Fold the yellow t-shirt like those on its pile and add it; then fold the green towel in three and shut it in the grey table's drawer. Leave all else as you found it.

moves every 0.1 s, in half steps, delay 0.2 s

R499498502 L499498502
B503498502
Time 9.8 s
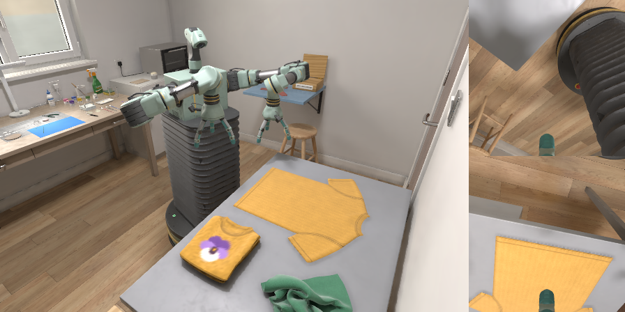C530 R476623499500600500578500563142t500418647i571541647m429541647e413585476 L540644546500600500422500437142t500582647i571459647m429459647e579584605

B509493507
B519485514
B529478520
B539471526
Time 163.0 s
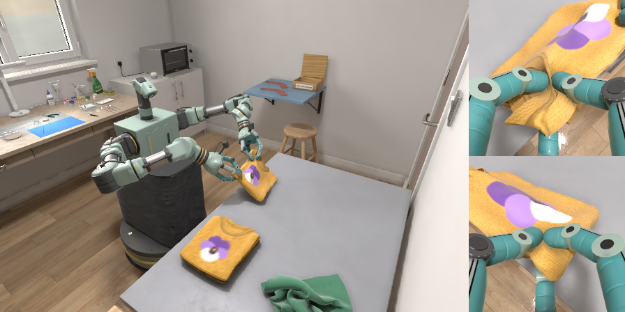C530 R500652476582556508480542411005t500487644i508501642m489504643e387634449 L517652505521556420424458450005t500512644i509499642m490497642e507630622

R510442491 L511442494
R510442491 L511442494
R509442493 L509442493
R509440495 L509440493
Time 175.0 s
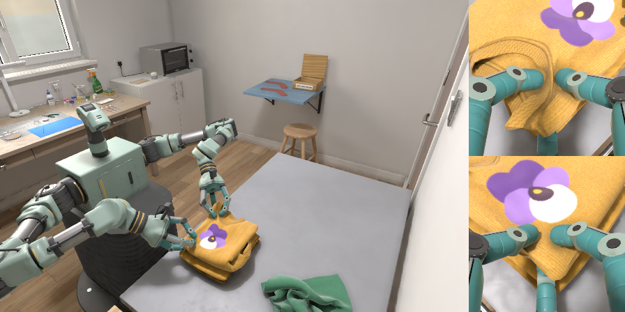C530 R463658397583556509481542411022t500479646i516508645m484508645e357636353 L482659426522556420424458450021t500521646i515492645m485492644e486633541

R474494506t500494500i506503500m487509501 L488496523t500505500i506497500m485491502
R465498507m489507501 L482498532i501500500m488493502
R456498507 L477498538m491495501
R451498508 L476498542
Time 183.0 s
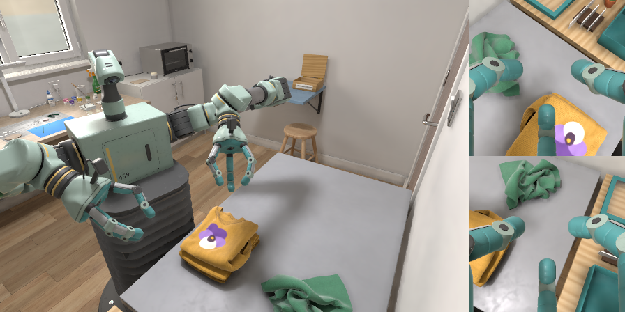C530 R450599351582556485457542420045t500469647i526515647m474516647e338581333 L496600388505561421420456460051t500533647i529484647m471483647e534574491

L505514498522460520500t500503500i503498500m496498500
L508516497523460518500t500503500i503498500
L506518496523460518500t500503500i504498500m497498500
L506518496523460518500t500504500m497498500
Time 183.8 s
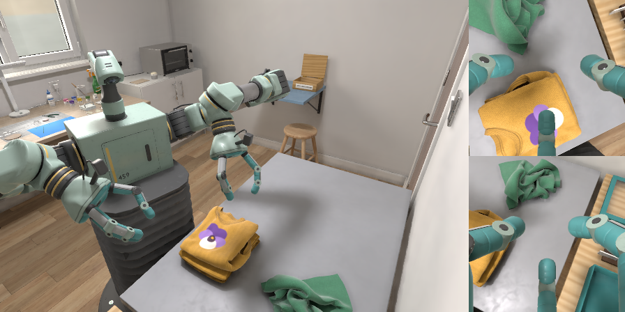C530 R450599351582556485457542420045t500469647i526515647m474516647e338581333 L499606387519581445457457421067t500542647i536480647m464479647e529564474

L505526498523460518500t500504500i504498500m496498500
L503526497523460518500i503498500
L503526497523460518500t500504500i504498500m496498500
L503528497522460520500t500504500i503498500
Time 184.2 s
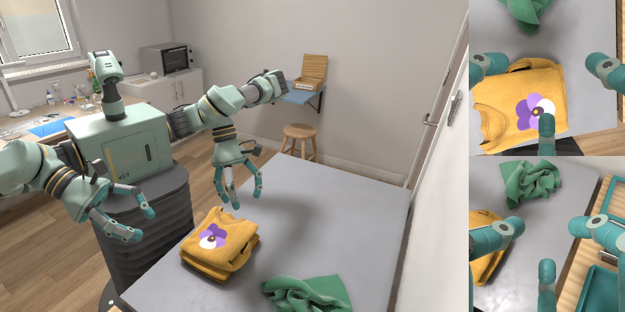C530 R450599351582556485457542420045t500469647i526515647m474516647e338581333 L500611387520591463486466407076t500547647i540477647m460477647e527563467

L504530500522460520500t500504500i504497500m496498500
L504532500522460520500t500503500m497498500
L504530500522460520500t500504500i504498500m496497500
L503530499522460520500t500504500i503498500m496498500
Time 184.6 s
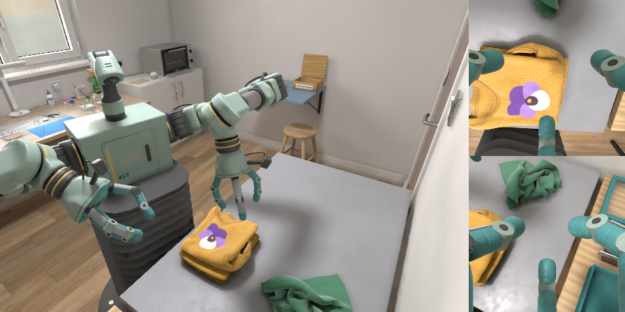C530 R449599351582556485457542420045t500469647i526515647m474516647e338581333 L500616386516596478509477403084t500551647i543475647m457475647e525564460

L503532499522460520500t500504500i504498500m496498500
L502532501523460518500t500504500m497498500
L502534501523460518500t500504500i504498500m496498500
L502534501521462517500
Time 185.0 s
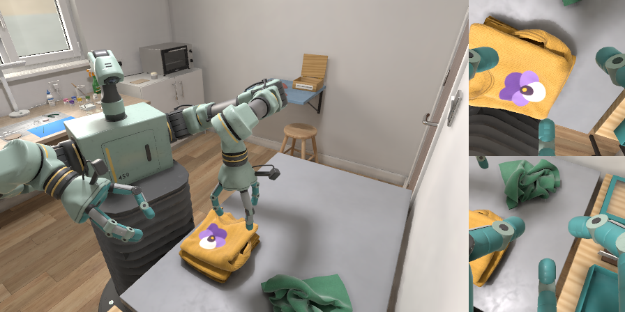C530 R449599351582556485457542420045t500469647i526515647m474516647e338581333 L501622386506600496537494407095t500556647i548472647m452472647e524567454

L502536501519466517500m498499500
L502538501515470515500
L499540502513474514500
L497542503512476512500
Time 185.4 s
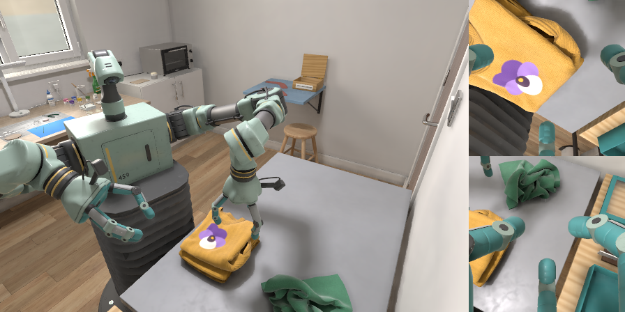C530 R449599351582556485457542420045t500469647i526515647m474516647e338581333 L501629386495599509556511418103t500560647i551470647m448470647e524572449

L497544503512476512500
L496548505512476512500
L496550505512476512500
L495552507512476512500
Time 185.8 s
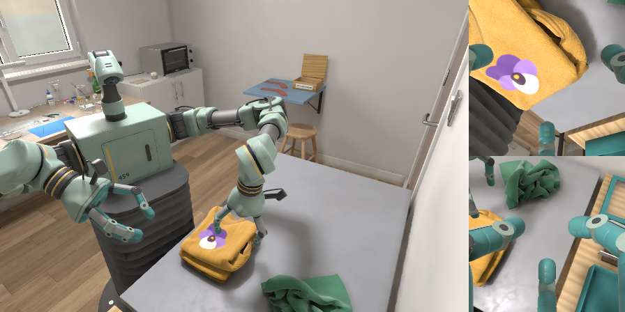C530 R449599351582556485457542420045t500469647i526515647m474516647e338581333 L500635386486598515566521428103t500560647i552470647m448470647e524578446

L495554507512476512500
L493554506514476513500
L493556506514476513500
L493554506512478512500
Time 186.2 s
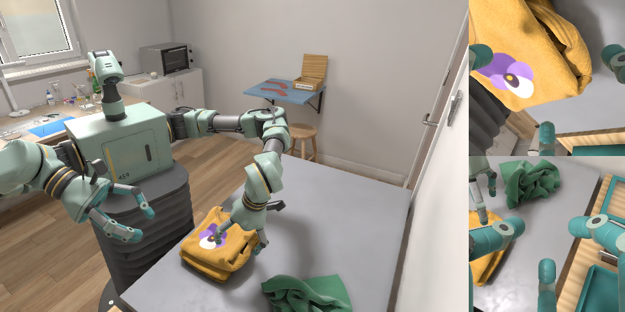C530 R449599351582556485457542420045t500469647i526515647m474516647e338581333 L499645387475595521574532441103t500560647i552470647m448470647e526586445

L496538505508484508500
hold
L498502504
hold
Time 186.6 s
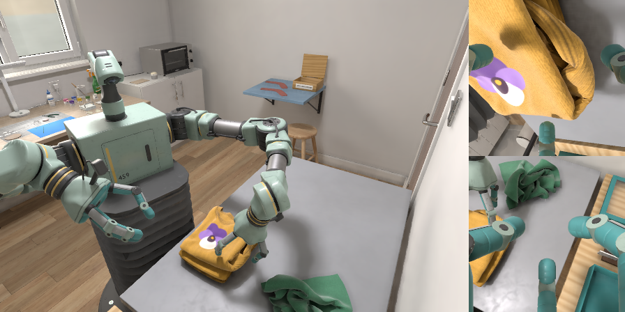C530 R449599351582556485457542420045t500469647i526515647m474516647e338581333 L498655388466591524579542454103t500560647i552470647m448470647e526594444

hold
L493498506
L488498508
L484498513
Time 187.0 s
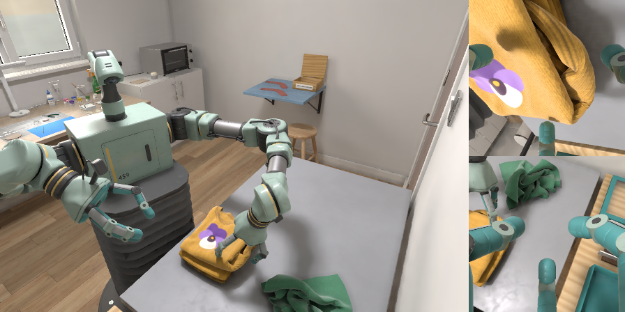C530 R449599351582556485457542420045t500469647i526515647m474516647e338581333 L498655388465591524579542455103t500560647i552470647m448470647e526595444

L484498513
L483498515
L482496512
L481496514
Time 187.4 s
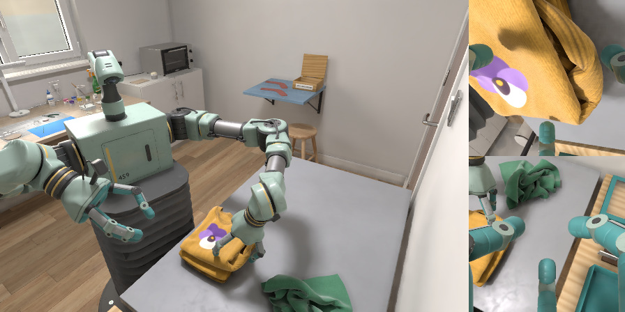C530 R449599351582556485457542420045t500469647i526515647m474516647e338581333 L496655389466591524579542455103t500560647i552470647m448470647e527595445

L482496512
L483498515
L484498513
hold
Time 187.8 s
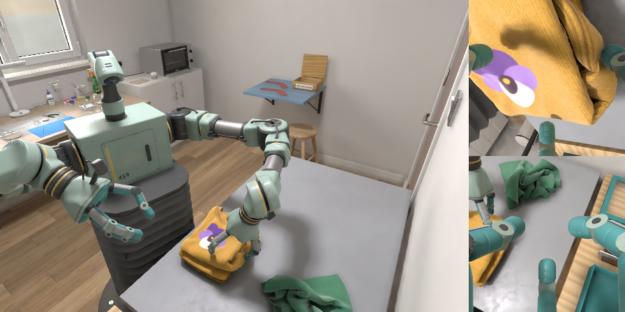C530 R449599351582556485457542420045t500469647i526515647m474516647e338581333 L493655391466591524579542455103t500560647i552470647m448470647e528596446

L493498506
hold
hold
hold
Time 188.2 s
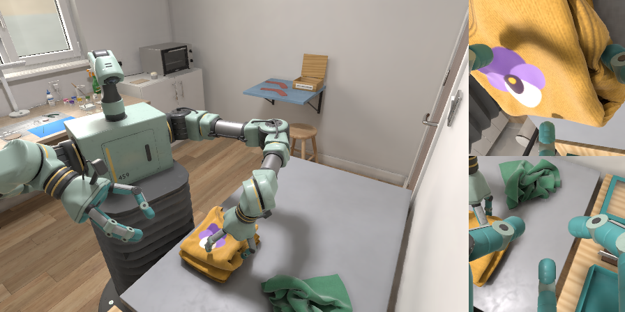C530 R449599351582556485457542420045t500469647i526515647m474516647e338581333 L491655392466591524579542455103t500560647i552470647m448470647e528596447

L494498504
L490500509
L485500511
L485500511
hold
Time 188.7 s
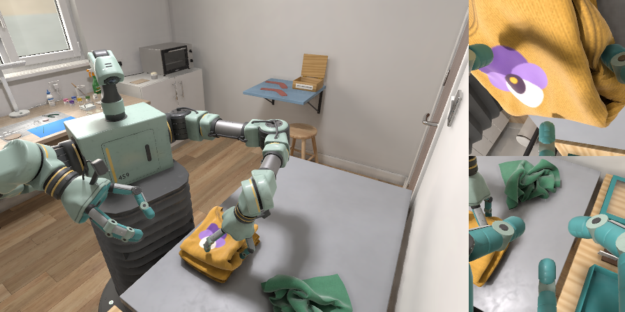C530 R449599351582556485457542420045t500469647i526515647m474516647e338581333 L490655393466591524579542455103t500560647i552470647m448470647e528596447

hold
hold
hold
L507494499
L516490494
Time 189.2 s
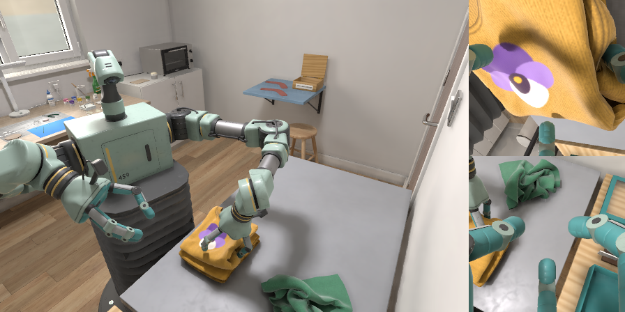C530 R449599351582556485457542420045t500469647i526515647m474516647e338581333 L488656394466591524579542455103t500560647i552470647m448470647e528597447

L527486487
L532484485
L536484482
L539482484t500497500i498501500m502501500
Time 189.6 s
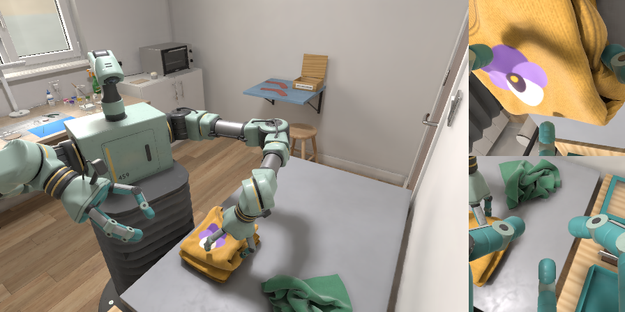C530 R449599351582556485457542420045t500469647i526515647m474516647e338581333 L491654392465591524579542455103t500560647i552470647m448470647e528596447

L546482484498498495500t500495500i496502500m504502500
L552478485494496489500i498501500m503501500
L562476487492494484500t500499500i499501500m502501500
L570476488490494483500t500493500i490506500m511506500
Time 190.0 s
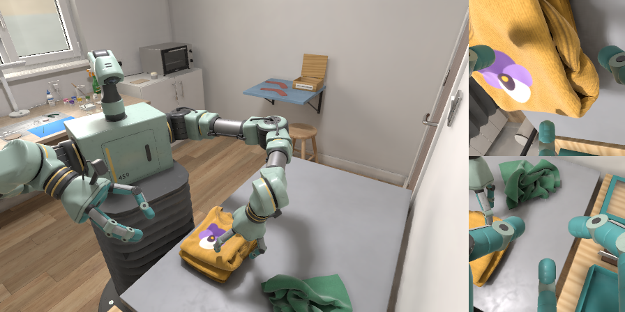C530 R449599351582556485457542420045t500469647i526515647m474516647e338581333 L498652389466591523580541455097t500556647i549472647m451472647e527593445

L578476489490494483500t500499500i498501500m503502500
L580478490490494483500t500498500i496502500m504502500
L580482490490494483500t500498500i498501500m501501500
L577486491490494483500i496502500m504503500
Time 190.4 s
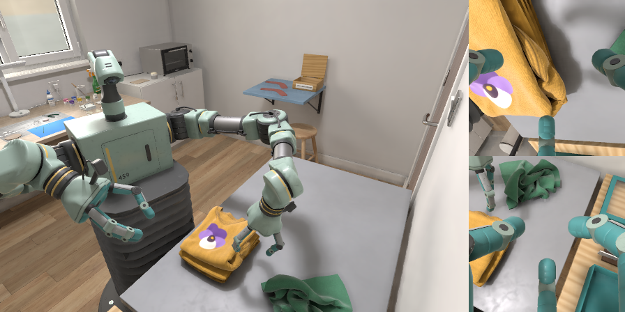C530 R449599351582556485457542420045t500469647i526515647m474516647e338581333 L510648386475595517585530456087t500553647i545474647m457475647e527588447

L576494491490496483500t500495500i496502500
L574498490491496485500t500495500i496502500m504502500
L571506491490496487500t500495500i496503500m504502500
L569510490490494487500t500495500i496503500m505502500
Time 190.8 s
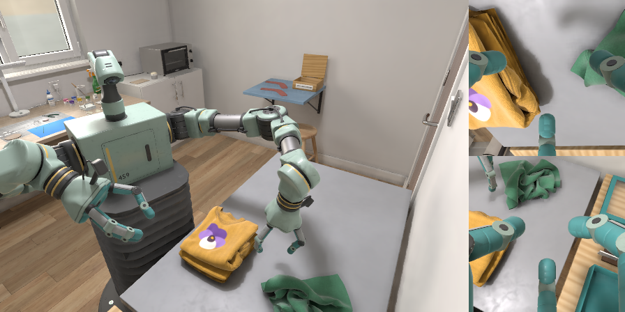C530 R450599351582556485457542420045t500469647i526515647m474516647e338581333 L524646384484598511589519458079t500549647i541476647m460477647e527586448

L569518490490494487500t500495500i495503500m505502500
L569520490491494485500t500495500i495503500m505503500
L569526490491496485500t500495500i495503500m504503500
L568532492491496485500t500495500i495503500m505503500
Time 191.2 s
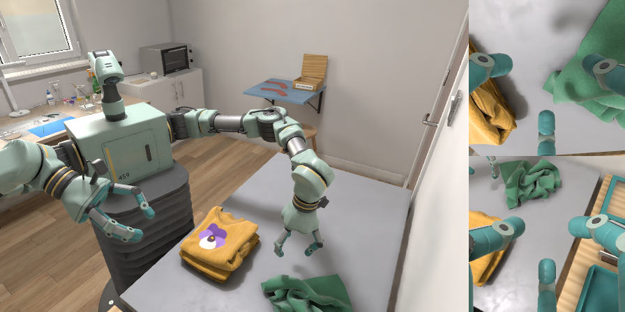C530 R450599351582556485457542420045t500469647i526515647m474516647e338581333 L537649382490599505591511460067t500542647i536479647m465479647e527587448

L567538491490496487500t500495500i495503500m505503500
L567542491490494487500t500495500i495503500m505503500
L567546491490494487500t500495500i495503500m504503500
L562548491490496487500t500495500m503502500
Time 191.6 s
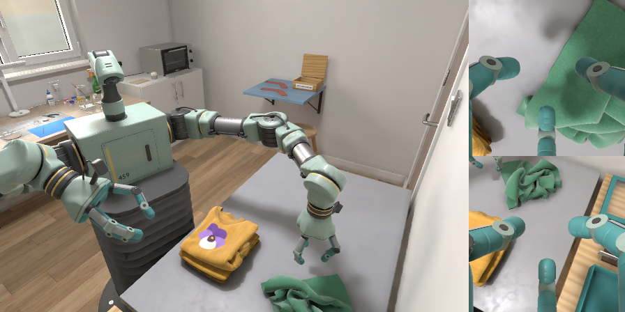C530 R450599351582556485457542420045t500469647i526515647m474516647e338581333 L549655380498600500592502462054t500536647i530483647m470483647e528591447

L544534494493498491500t500495499i492504498m507504498
L522516499t500491497i488507495m512507495
Lt500499500i501499500m499499500
hold
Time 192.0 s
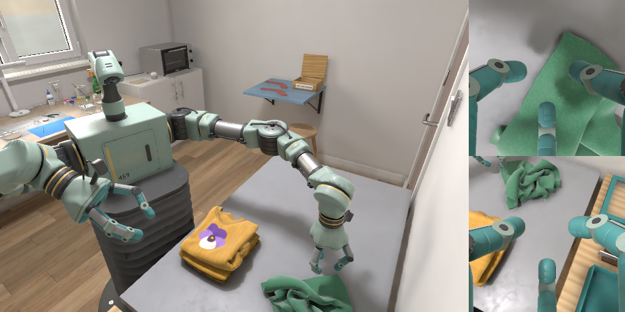C530 R450599351582556485457542420045t500469647i526515647m474516647e338581333 L559662378504600496593494464040t500530646i523487646m476487646e527597445

hold
L499514502
L501532503
L501544503
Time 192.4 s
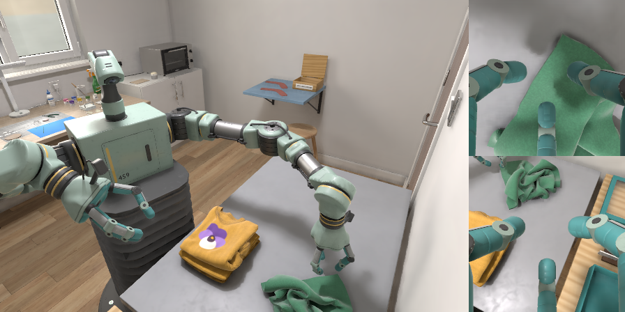C530 R449599351582556485457542420045t500469647i526515647m474516647e338581333 L559662378505600495593494464043t500529646i525485647m474485646e527597445

L503542503
L501532503
L500526504498500499500
L498518504
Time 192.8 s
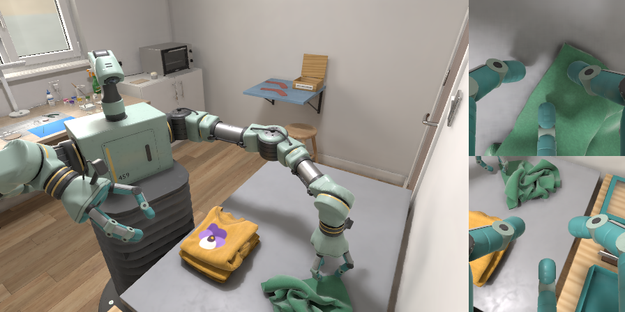C530 R450599351582556485457542420045t500469647i526515647m474516647e338581333 L560670378505600495593494464044t500529646i526485647m474485646e527601444

L500512504
hold
hold
hold
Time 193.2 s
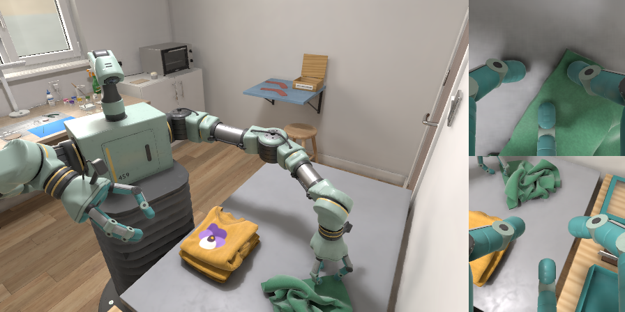C530 R449599351582556485457542420045t500469647i526515647m474516647e338581333 L560672378505600494593493464044t500529646i526485647m474485646e527603444

L498506504
Lt500497500i497502500m503502501
Lt500496499i494504498m505503499
Lt500488496i484509493m515509494
L500506504t500481492i476514488m524514488
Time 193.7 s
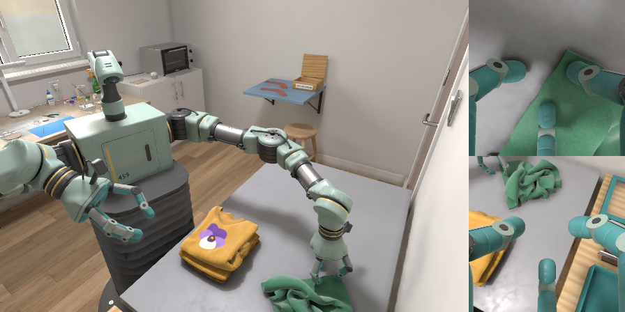C530 R449599351582556485457542420045t500469647i526515647m474516647e338581333 L560672378505600494593493464041t500528646i525486647m475485646e527604444

Lt500486494i483510492m517510492
Lt500495499i495503499m506503499
Lt500500502i500499502m501499502
Lt500501502i501498502m500498502
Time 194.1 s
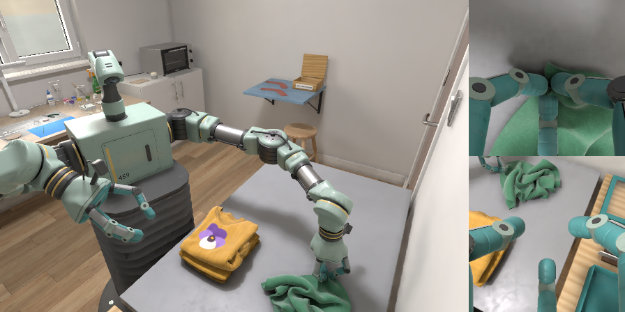C530 R450599351582556485457542420045t500469647i526515647m474516647e338581333 L560674378505600495593493464005t500513641i508497639m490496640e527604444

Lt500501502i501498502m499498502
Lt500497500i496501499m504501499
L499502502t500496499i494503498m505502498
Lt500490496i487507493m513507493
Lt500485492i481511487m519511487
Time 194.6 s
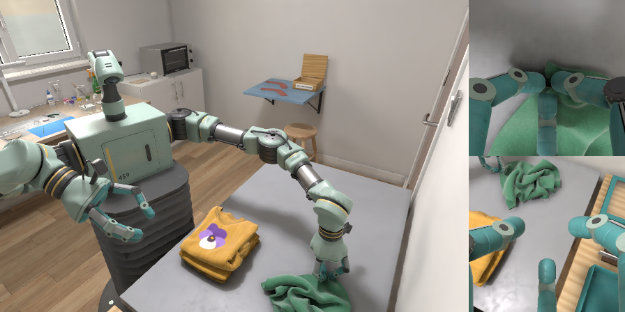C530 R449599351582556485457542420045t500469647i526515647m474516647e338581333 L560673378505600495593493464007t500513643i509495642m490495642e527604444

Lm519510488
Lt500484491i480510486m521511486
Li479510485m522511485
Lt500484490
Lt500484490
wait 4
L494486504
L492472503
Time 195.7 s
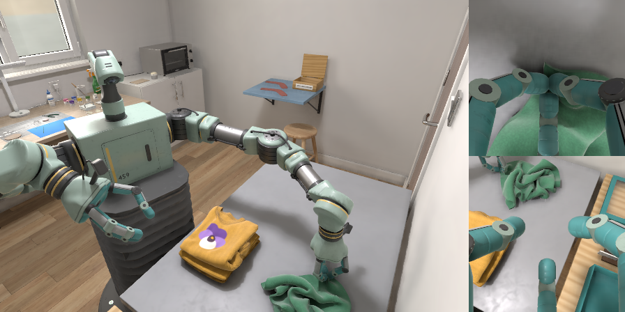C530 R449599351582556485457542420045t500469647i526515647m474516647e338581333 L560673378505600494593493464002t500510643i507498641m491497642e527604444

L492458503m523511484
L492454503
L491450505
L491452505t500483490
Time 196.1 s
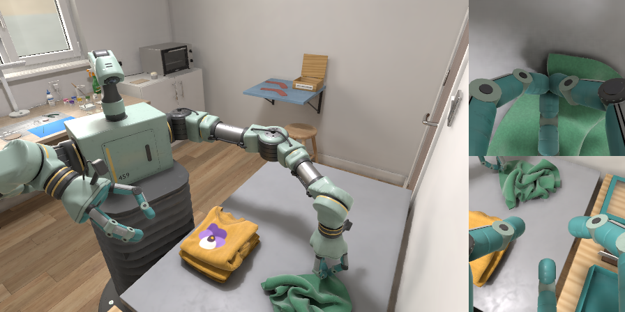C530 R450599351582556485457542420045t500469647i526515647m474516647e338581333 L560669378505600495593493464001t500509643i507498641m490497642e527602445

L494452504
L492456503
L493468501i479511485
L495482502i478511484
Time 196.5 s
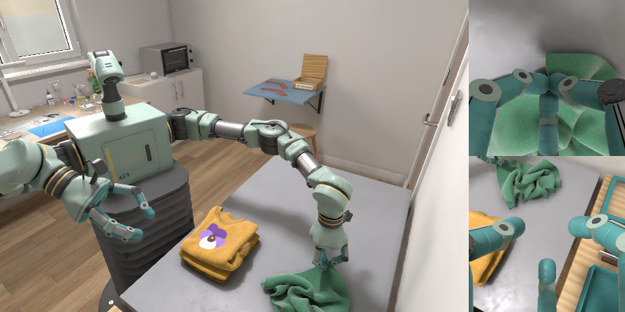C530 R450599351582556485457542420045t500469647i526515647m474516647e338581333 L559662378505600495593493464001t500509643i507498641m490497642e528597446

hold
Lt500483489
Lm524511483
hold
L498492504501502498500
L496474505499514493500
L493452506496528488500
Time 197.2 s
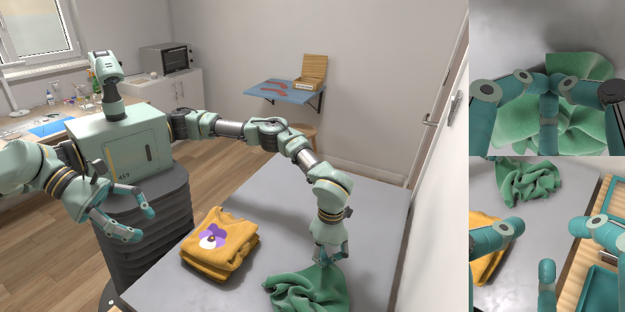C530 R450599351582556485457542420045t500469647i526515647m474516647e338581333 L558659378505600495593493464001t500509643i507498642m490497642e528595446

L491438507495538485500
L488434508495540485500
L489434506496540483500
L491434507496540483500m524511483
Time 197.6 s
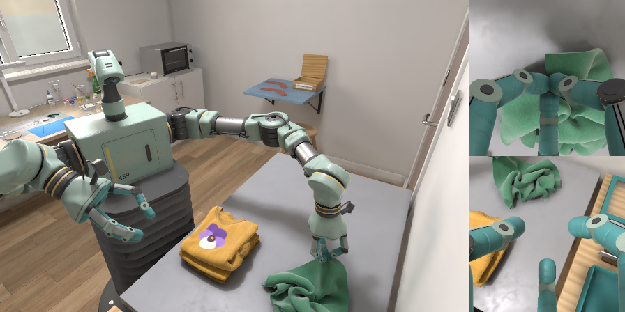C530 R450599351582556485457542420045t500469647i526515647m474516647e338581333 L557653378510599492587488453001t500509643i506498642m490497642e529590450

L491434505496542483500
L491434507495542485500
L491434507495542485500
L491434507494540482500
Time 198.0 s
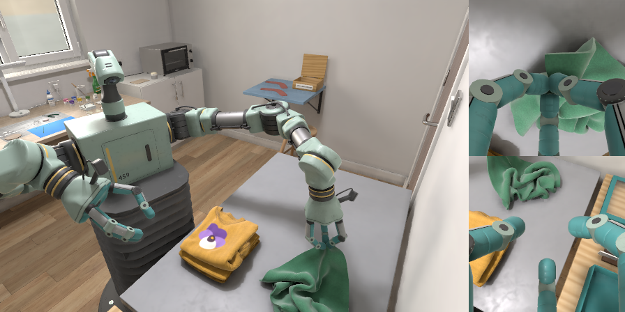C530 R450599351582556485457542420045t500469647i526515647m474516647e338581333 L556642379517598487572479434001t500509643i506498642m490497642e530583456

L491434507494540482500
L491434505494540482500
L491434507495542485500
L491434507496542483500
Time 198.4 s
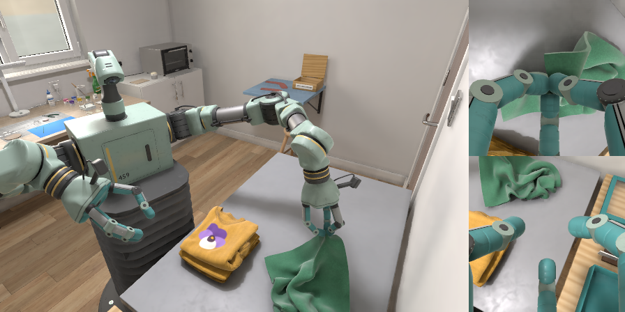C530 R450599351582556485457542420045t500469647i526515647m474516647e338581333 L555631379523595479551470420001t500509643i506498642m490498642e531578461

L491434507496542483500
L493434506496540483500
L492436508495540485500
L493434506496540483500
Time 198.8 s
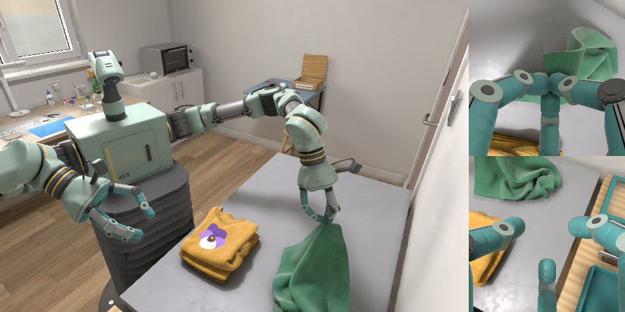C530 R450599351582556485457542420045t500469647i526515647m474516647e338581333 L554620380526592471527464411001t500509643i506498642m489498642e531573467

L492434508494542482500
L491432505494542482500
L491434507494542484500
L491434507496540483500
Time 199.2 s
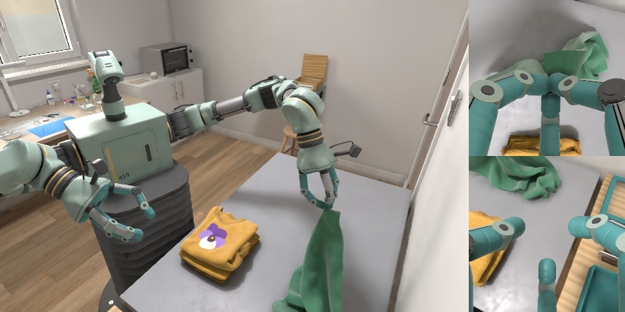C530 R450599351582556485457542420045t500469647i526515647m474516647e338581333 L553611380527589464505461408001t500509643i505498641m489498642e530569472

L491436507496540483500
L491434505494540482500
L493434506494540484500
L493434506494542484500
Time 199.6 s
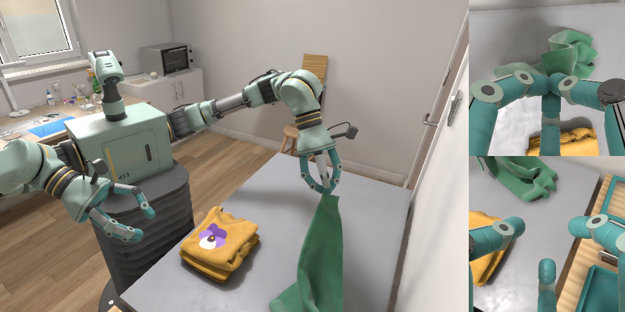C530 R450599351582556485457542420045t500469647i526515647m474516647e338581333 L551598381525585454475460412001t500509643i505498641m489499642e530565476

L492434508496542483500
L492434508496542483500t500482489
L492434508496540483500
L491434505494540482500
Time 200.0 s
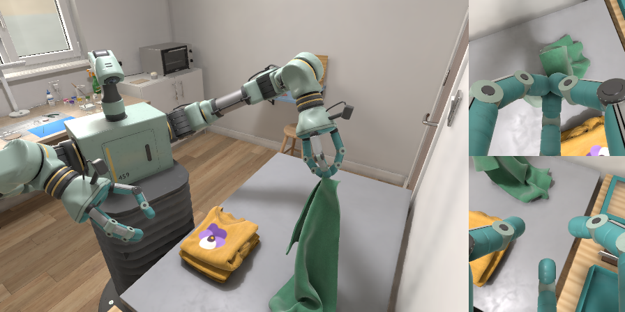C530 R450599351582556485457542420045t500469647i526515647m474516647e338581333 L550587381521581445450460423001t500509643i505498641m489499642e529563479

L491434505494540482500
L491438505496538483500m526510483
L494458504498526490500
L497476503498514495500
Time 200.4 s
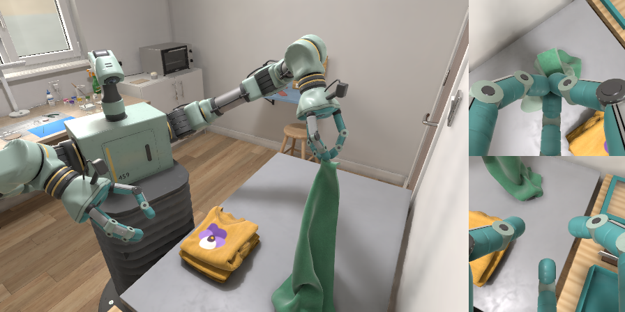C530 R450599351582556485457542420045t500469647i526515647m474516647e338581333 L549576382515578439430465438001t500509644i505498641m488499643e528560480

Li480511484m527509482
hold
hold
hold
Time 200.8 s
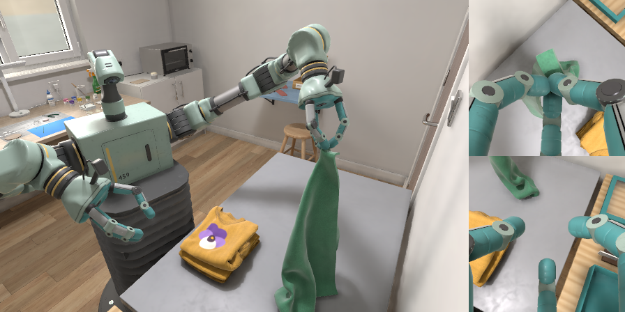C530 R450599351582556485457542420045t500469647i526515647m474516647e338581333 L548571382511576436421468447001t500509644i505498641m488499643e527559480

hold
hold
hold
hold
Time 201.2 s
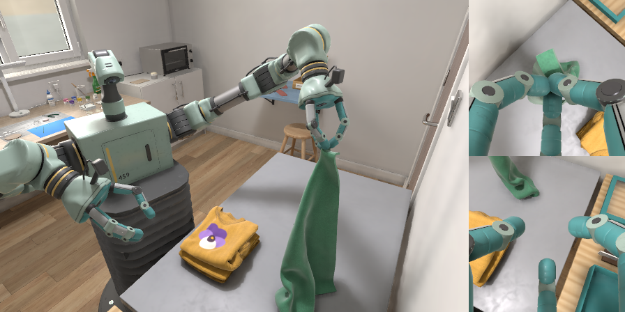C530 R450599351582556485457542420045t500469647i526515647m474516647e338581333 L548571382511576436421468447001t500509644i504498641m488499643e527559480

hold
hold
hold
hold
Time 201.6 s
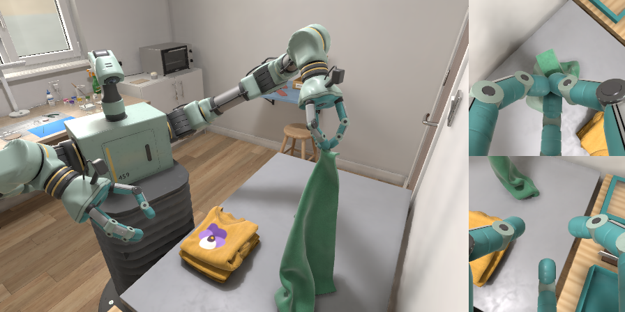C530 R450599351582556485457542420045t500469647i526515647m474516647e338581333 L548571382511576436421468447001t500509644i504498641m488499643e527559480

hold
hold
hold
hold
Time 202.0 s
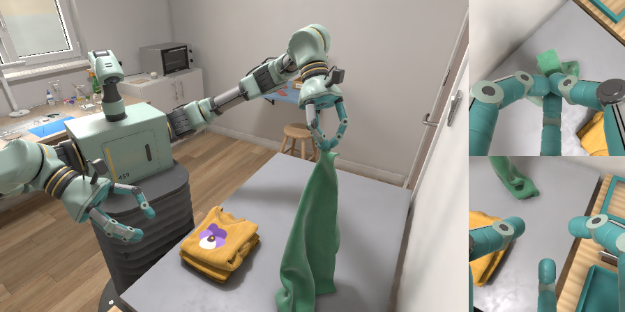C530 R450599351582556485457542420045t500469647i526515647m474516647e338581333 L548571382511576436421468447001t500509644i504498641m488499643e527559480

hold
hold
hold
hold
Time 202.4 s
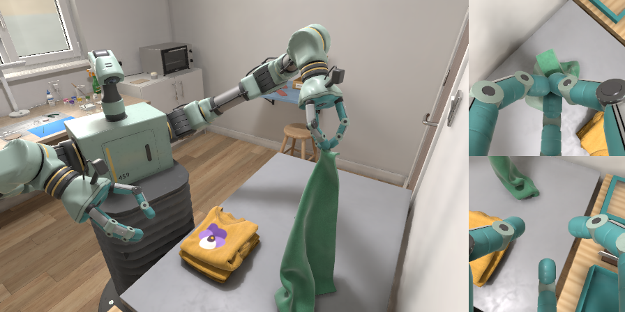C530 R450599351582556485457542420045t500469647i526515647m474516647e338581333 L548571382511576436421468447001t500509644i504498641m488499643e527559480

hold
hold
hold
hold
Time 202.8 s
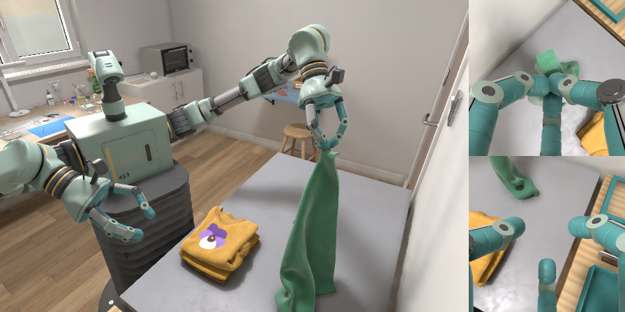C530 R450599351582556485457542420045t500469647i526515647m474516647e338581333 L548571382511576436421468447001t500509644i504498641m488499643e527559480

hold
hold
hold
hold
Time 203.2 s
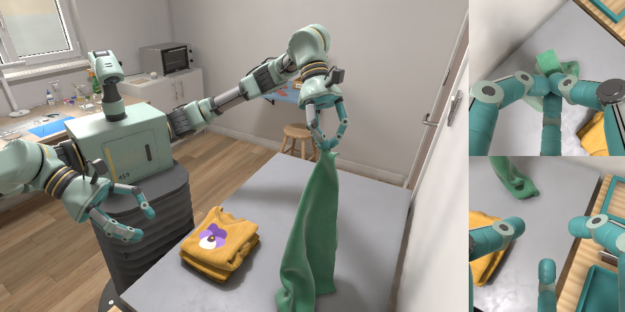C530 R450599351582556485457542420045t500469647i526515647m474516647e338581333 L548571382511576436421468447001t500509644i504498641m488499643e527559480

hold
hold
hold
hold
